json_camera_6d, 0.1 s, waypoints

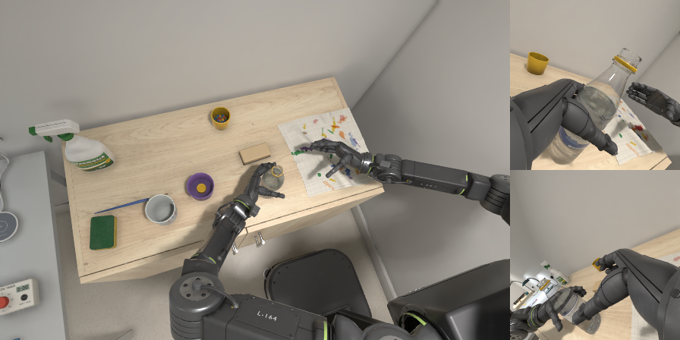R 195 -30 875, -93 36 -9, -37 -89 26, 81, tips 13 -10 103, 18 90 104, 3 89 105, -11 90 102, -23 86 87. L 66 30 894, 88 -11 46, 26 92 -28, 81, tips 12 11 103, 18 -89 104, 3 -89 105, -11 -90 102, -23 -87 86. Camera 956, 10 -32 -94
{"right": {"position": [0.195, -0.030, 0.875], "rotation": [-0.012, -0.275, -0.961, -0.367, -0.893, 0.260], "gripper": 0.081, "thumb": [0.013, -0.010, 0.103], "index": [0.018, 0.090, 0.104], "middle": [0.003, 0.089, 0.105], "ring": [-0.011, 0.090, 0.102], "little": [-0.023, 0.086, 0.087]}, "left": {"position": [0.066, 0.030, 0.894], "rotation": [0.392, -0.367, -0.843, 0.256, 0.924, -0.283], "gripper": 0.081, "thumb": [0.012, 0.011, 0.103], "index": [0.018, -0.089, 0.104], "middle": [0.003, -0.089, 0.105], "ring": [-0.011, -0.090, 0.102], "little": [-0.023, -0.087, 0.086]}}

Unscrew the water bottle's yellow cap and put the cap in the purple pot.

{"right": {"position": [0.194, -0.030, 0.875], "rotation": [-0.013, -0.275, -0.961, -0.366, -0.893, 0.260], "gripper": 0.081, "thumb": [0.013, -0.010, 0.103], "index": [0.018, 0.090, 0.104], "middle": [0.003, 0.090, 0.105], "ring": [-0.011, 0.090, 0.102], "little": [-0.023, 0.088, 0.085]}, "left": {"position": [0.067, 0.030, 0.894], "rotation": [0.393, -0.370, -0.842, 0.260, 0.923, -0.285], "gripper": 0.081, "thumb": [0.012, 0.010, 0.103], "index": [0.018, -0.087, 0.105], "middle": [0.003, -0.089, 0.105], "ring": [-0.011, -0.088, 0.102], "little": [-0.023, -0.086, 0.087]}}
